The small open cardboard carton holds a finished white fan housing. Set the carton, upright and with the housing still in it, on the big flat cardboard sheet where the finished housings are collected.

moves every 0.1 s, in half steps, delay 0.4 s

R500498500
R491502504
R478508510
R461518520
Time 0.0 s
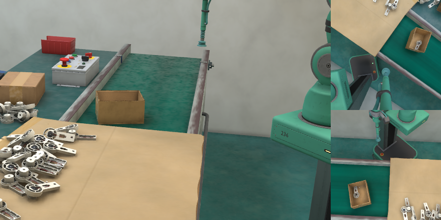C519 R536598707500600500438500578040e612496652

R444524527
R432530534
R422534540
R416536544
R416538544
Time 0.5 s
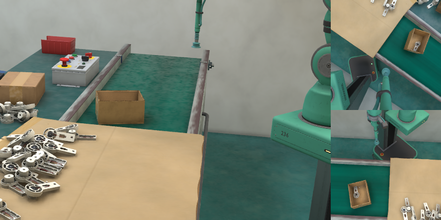C519 R530601710500600500438501578040e607498656

R417538542
R419540543
R421540542
R424540540
R427540537
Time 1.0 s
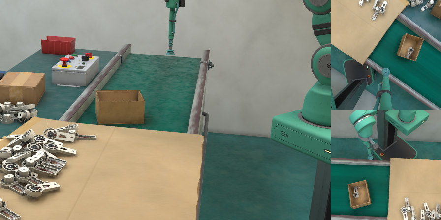C519 R508611721501600499438501578040e587508669

R434540533
R439540532
R445540530
R451540525
R453538524
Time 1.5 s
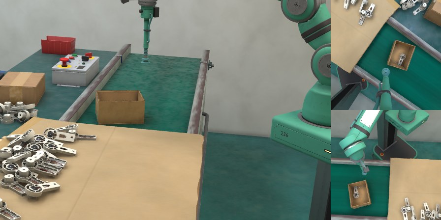C519 R487622732501600499438501578040e567526680

R458542521
R463546518
R470546516
R480546513
R488538507
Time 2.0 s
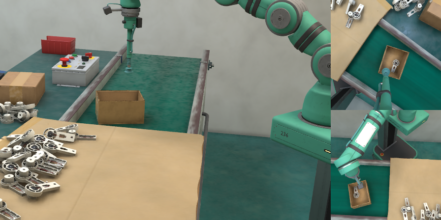C519 R473634740501600499438501578040e554547688

R493520502
hold
hold
hold
hold
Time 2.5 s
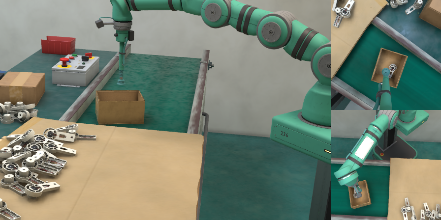C519 R467646743501600500438501578040e548565692

hold
R502494499
hold
R502494499
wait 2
R502502499
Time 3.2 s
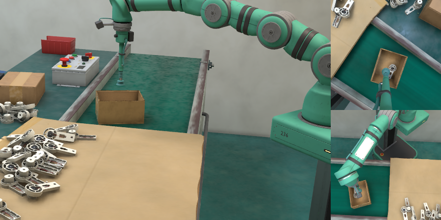C519 R467646743500600500438500578040e548566692

R505518497
R505538497
R507560496
R507574496
R505582497
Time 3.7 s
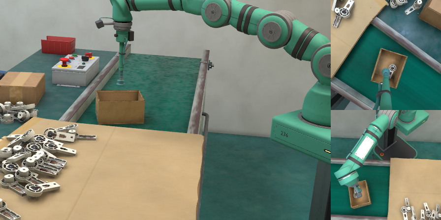C519 R467646743500600500438500578040e548565692

R502584499
R502576499
R500562500
R500544500
R500530500502500501460
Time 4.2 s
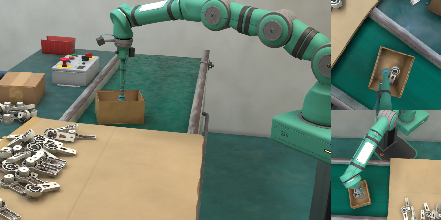C519 R468663743501600500438501578040e548569692

R500518500
R501516498
R501508498499500502500
hold
hold
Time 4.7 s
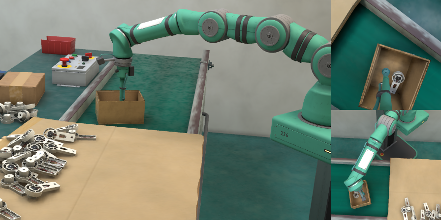C519 R468679743501600500438500578040e547578693

hold
hold
hold
hold
hold
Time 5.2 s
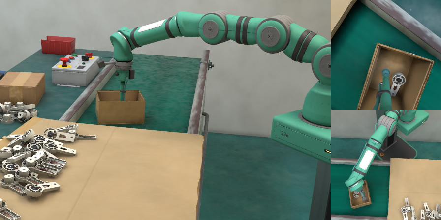C519 R469682743500600500438500578000e547579693

R498502501
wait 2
R498482501
R498460501
R498432501
R501420496
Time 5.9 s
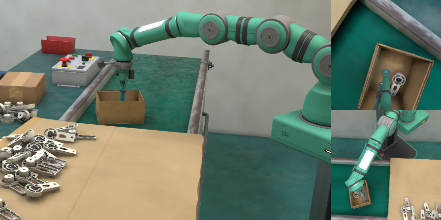C519 R468682743500600500438500578000e546580693

R505416483
R509422469
R513442456
R516470444
R514488452
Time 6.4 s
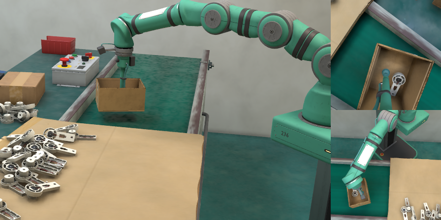C519 R468667742499600500438499578000e548571692

R507494477
hold
hold
hold
R505500474
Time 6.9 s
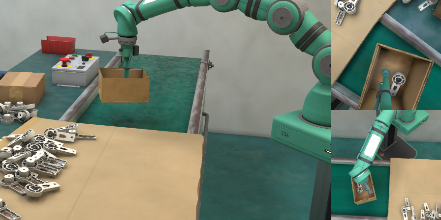C519 R472656731499600500438499578000e552552685

R513500448
R520498425
R526498410
R527498400
R528498398
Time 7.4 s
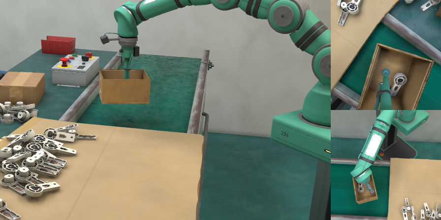C519 R473657727500600500438500578000e552550684

R530500398
R529500400
R527500400
R528500398
R530498398
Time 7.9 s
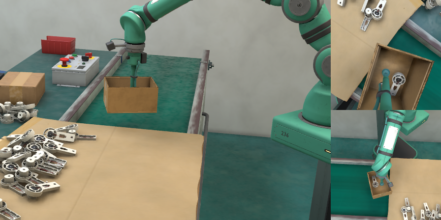C519 R480656702499600501438499578000e558535670

R529498400
R529500400
R528502398
R528506398
R526514403
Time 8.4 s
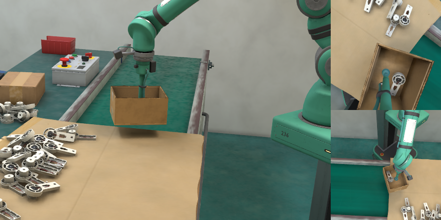C519 R489656674499600501438499578000e564525656

R522532419
R515544440
R510544467
R503536488
R500526500
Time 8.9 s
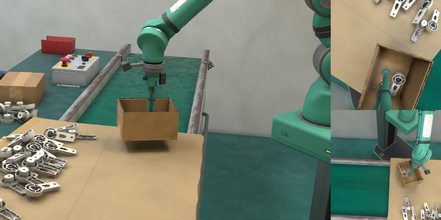C519 R496659647500600501438499578000e570520644

R499518502
Re509520498
R498504499
hold
hold
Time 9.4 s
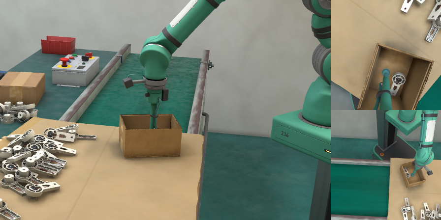C519 R498669641500600500438500578000e566524640

R498504499500500500530
hold
hold
hold
R500502500
hold
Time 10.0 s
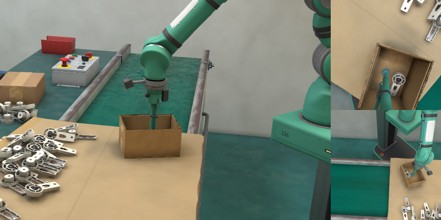C519 R498669641500600500438500578000e567525640

R500494500
R500484500
R500468500
R502448501
R502428501
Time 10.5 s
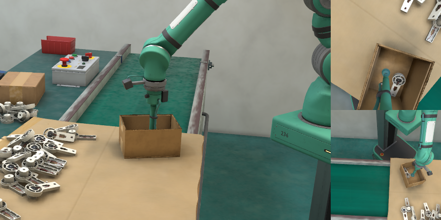C519 R498669641500600500438500578040e567526640

R502412501
R500404500
R500400500
R502404501
R500410500
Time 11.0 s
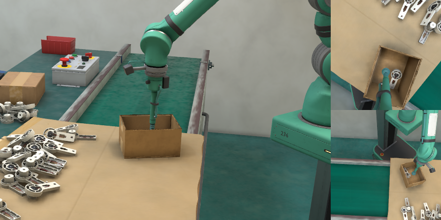C519 R498656641499600500438500578040e572520640

R500424500
R500442500
R500464500
R500482500
hold
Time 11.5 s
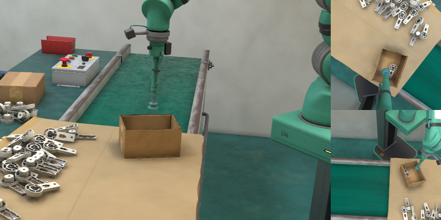C519 R498631641499600500438499578040e583510640

hold
hold
Re500510500
hold
hold
hold
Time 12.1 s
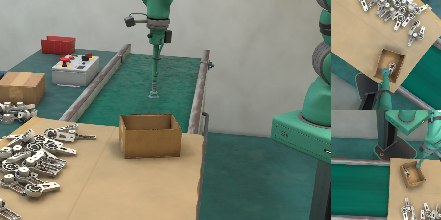C519 R498624641500600500438500578040e586507640

hold
hold
hold
hold
hold
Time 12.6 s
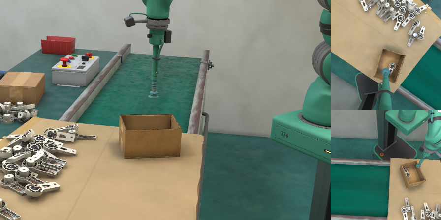C519 R498624641500600500438500578040e586508640

hold
hold
hold
hold
hold
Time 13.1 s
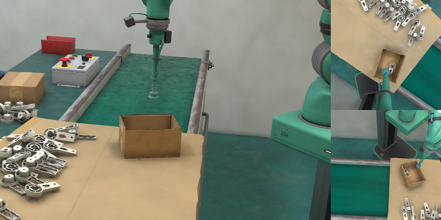C519 R498625641500600500438500578040e586508640

done
